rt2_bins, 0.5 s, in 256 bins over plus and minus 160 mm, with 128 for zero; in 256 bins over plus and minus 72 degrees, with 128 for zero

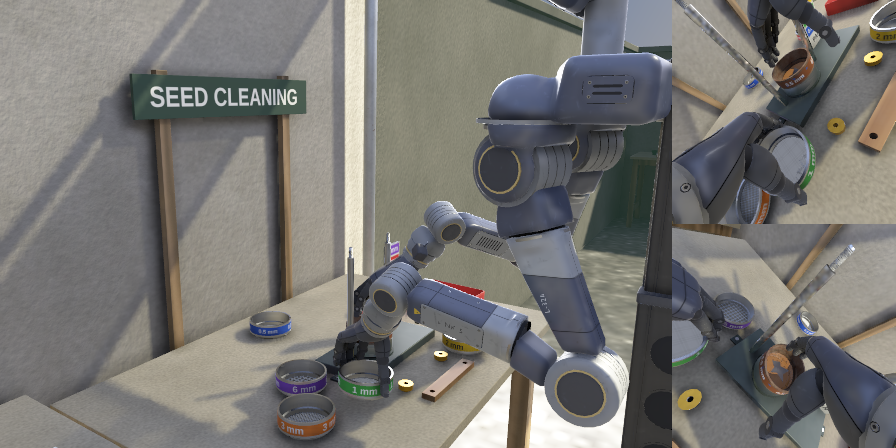R 408 -8 110, -1 0 -100, 97 25 -1, 96, tips 15 -19 120, 21 112 121, 3 113 122, -12 113 118, -28 109 99. L 351 157 58, 0 0 -100, -86 51 0, 96, tips 15 10 124, 22 -106 124, 4 -102 126, -13 -98 122, -28 -98 106. Base. Camera -150 999 561, 55 -81 -21, -83 -56 0

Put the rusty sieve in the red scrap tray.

0 155 128 126 128 128 128 0 128 128 128 128 128 128 128 128 128 128 128 128 128 128 128 128 129 123 128 128 128 32 128 128 128 127 127 128 129 128 129 128 128 128 128 128 128 128 128 128
